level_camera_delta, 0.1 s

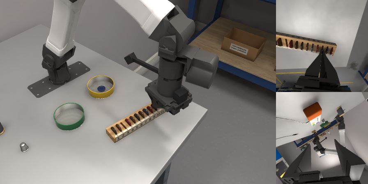R -352 452 204, 57 33 75, -67 -35 66, 75. L 56 512 480, 1 100 0, 79 -1 61, 3. Camera 550, 1 70 72, 100 -2 0

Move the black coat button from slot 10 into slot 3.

L500500500500500500497
